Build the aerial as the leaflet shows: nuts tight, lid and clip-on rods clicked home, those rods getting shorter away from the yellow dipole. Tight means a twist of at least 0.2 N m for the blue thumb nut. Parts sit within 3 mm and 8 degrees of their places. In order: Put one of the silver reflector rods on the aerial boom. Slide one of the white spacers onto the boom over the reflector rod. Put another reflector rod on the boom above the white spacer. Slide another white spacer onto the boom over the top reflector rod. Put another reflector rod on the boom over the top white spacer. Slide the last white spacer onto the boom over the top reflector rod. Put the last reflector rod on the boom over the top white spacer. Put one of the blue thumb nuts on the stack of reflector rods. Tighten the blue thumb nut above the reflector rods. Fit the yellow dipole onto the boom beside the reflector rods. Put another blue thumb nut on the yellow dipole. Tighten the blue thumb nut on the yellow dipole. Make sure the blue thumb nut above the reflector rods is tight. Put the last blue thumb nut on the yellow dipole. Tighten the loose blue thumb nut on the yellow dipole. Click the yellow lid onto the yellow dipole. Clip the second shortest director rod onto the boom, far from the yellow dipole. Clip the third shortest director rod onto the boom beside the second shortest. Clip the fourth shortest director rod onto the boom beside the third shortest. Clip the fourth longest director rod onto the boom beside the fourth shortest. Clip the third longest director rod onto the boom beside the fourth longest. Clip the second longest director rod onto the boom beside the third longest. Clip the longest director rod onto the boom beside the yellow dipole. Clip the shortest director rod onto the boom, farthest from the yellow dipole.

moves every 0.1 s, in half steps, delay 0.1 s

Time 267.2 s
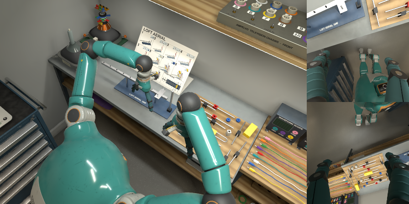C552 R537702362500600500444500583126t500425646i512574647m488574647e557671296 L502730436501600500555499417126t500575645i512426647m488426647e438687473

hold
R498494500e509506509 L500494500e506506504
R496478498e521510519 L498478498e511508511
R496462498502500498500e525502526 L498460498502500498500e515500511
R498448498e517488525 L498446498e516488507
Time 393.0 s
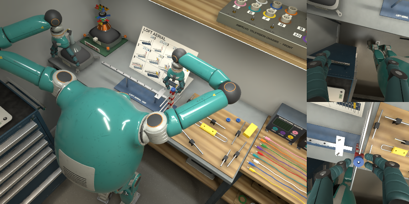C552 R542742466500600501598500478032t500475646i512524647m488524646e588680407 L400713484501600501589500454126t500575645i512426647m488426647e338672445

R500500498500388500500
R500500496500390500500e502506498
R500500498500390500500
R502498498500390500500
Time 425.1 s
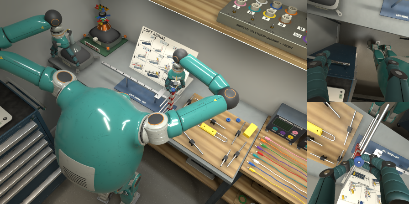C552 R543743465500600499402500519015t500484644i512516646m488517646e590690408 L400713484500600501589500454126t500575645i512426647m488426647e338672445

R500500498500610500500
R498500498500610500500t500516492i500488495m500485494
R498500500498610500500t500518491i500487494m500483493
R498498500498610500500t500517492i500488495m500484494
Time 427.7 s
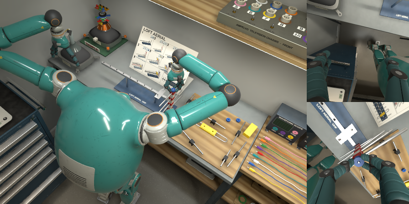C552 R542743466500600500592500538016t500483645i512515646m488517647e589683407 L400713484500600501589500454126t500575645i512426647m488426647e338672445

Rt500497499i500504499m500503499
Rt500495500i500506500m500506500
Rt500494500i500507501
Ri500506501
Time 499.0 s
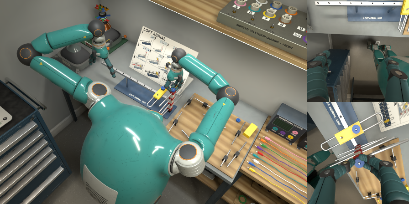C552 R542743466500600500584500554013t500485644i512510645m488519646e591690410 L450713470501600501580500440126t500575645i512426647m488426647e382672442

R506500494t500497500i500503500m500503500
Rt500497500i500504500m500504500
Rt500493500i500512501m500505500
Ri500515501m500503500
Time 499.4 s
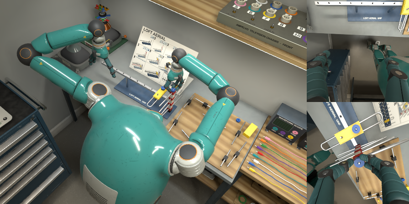C552 R542743466500600500584500554019t500481645i512512645m488523646e591690410 L450713470501600501580500440126t500575645i512426647m488426647e382672442

Ri500515501m500500501
Rt500498501i500507501m500499500
R498500500500494500500i500501501
R500500500500468500500i500497501
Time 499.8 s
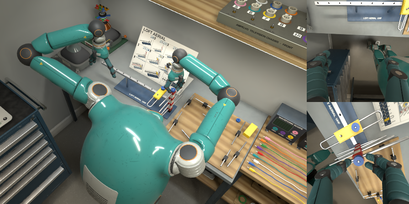C552 R543743466500600500584500555033t500476645i512527646m488524647e592690410 L450713470501600501580500440126t500575645i512426647m488426647e382672442

R500500500500438500500i500497500
R500502500500424500500e500500500
R500502500500424500500
R502500500500424500500
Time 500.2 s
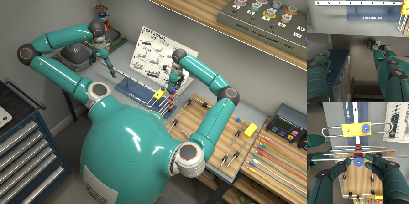C552 R543743466500600500552500586032t500475646i512524647m488524647e591691410 L450713470501600501580500440126t500575645i512426647m488426647e382672442

R502500498500428500500
R500502498502454500500
R500500500
R500500502500498500500
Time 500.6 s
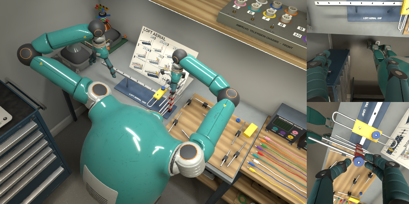C552 R543743465500600500513500599031t500475646i512524647m488524647e592692410 L450713470501600501580500440126t500575645i512426647m488426647e382672442

hold
R500500500
Rt500505500i500496500m500496500
Ri500490500m500490500
Rt500505500i500495500m500493500
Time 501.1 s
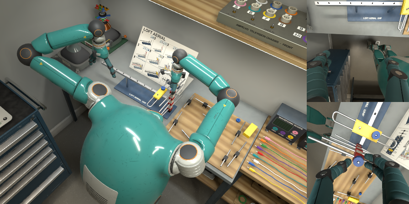C552 R543743465500600500513500599028t500477646i512522647m488522647e592692410 L450713470501600501580500440126t500575645i512426647m488426647e382672442

Rt500505500i500495500m500495500
Rt500503500i500499500m500499500
Rt500515494i500487496m500488496
Rt500529484i500476489m500477489
Rt500534479i500471486m500472486
R500498500500504500500t500531482i500475488m500475488
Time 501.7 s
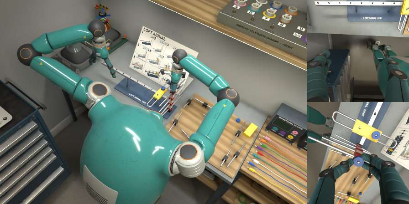C552 R543743465500600500513500599016t500483645i512516646m488515646e592692410 L450713470501600501580500440126t500575645i512426647m488426647e382672442

R500498500500528500500
R500498500500556500500t500530483
R500498500500570500500
R500498500498566500500e498488500
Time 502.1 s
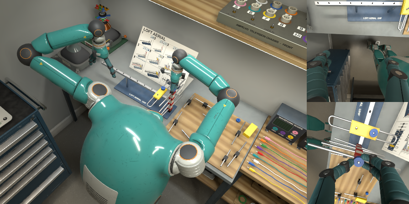C552 R543743465500600500532500595015t500484645i512514646m488516646e592692410 L450713470501600501580500440126t500575645i512426647m488426647e382672442

R502498498498542500500t500528484i500480490m500473487
R502498498500516500500
Rt500527486i500482492m500473488
hold
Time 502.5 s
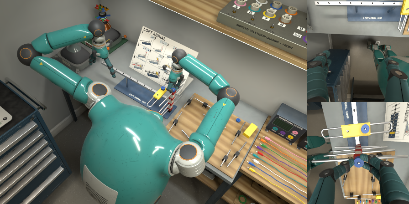C552 R542743466500600500560500580013t500484644i512512645m488517646e591690410 L450713470501600501580500440126t500575645i512426647m488426647e382672442

Rt500521490i500486494m500479491
Rt500507497i500495498m500493498
Rt500499500i500501500m500501500
Rt500498500i500502500m500502500
Rt500497500i500503500m500503500
Rt500497500i500504500m500503500
Rt500493500i500509500m500505500
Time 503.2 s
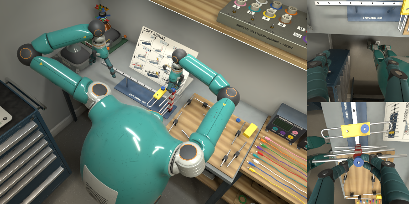C552 R542743466500600500560500580020t500481645i512515646m488520647e592690410 L450713470501600501580500440126t500575645i512426647m488426647e382672442

Rt500495501i500510500m500504500
hold
Ri500503501
R500498500
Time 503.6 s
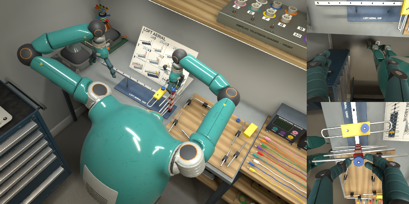C552 R543743465500600500560500580032t500475645i512525646m488524647e592690410 L450713470501600501580500440126t500575645i512426647m488426647e382672442

R500484500i500499500
R500468500
R500464500
R500470500t500499500
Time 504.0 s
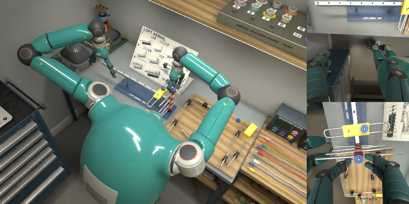C552 R543739465500600500560500580032t500475645i512524646m488524647e591689410 L450713470501600501580500440126t500575645i512426647m488426647e382672442

R500482500
hold
hold
hold
R514500499500492500500
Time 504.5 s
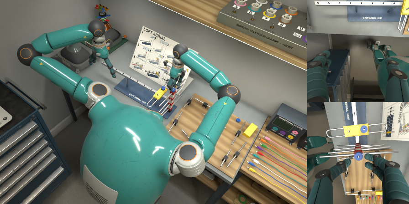C552 R543735465500600500560500580033t500475646i512524646m488524647e591687409 L450713470501600501580500440126t500575645i512426647m488426647e382672442

R530502496500482500500
R545506493500474500500
R555510491500466500500
R561516492500462500500
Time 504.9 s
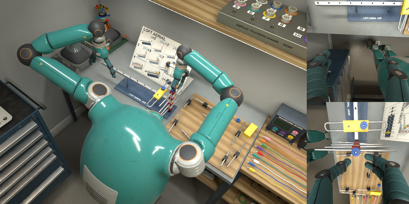C552 R548736465500600500550500586033t500475646i512524646m488524647e595688407 L450713470501600501580500440126t500575645i512426647m488426647e382672442

R563520492500462500500
R563524492500462500500
R561526492500462500500
R561528492500462500500
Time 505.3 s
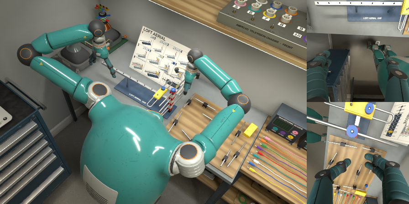C552 R562740463500600500524500597033t500475646i512524646m488524647e602692401 L450713470501600501580500440126t500575645i512426647m488426647e382672442

R563528492500462498500e528512472
R561528492500462498500e526510472
R561528492500462500500e524512471
R561528492500462500500
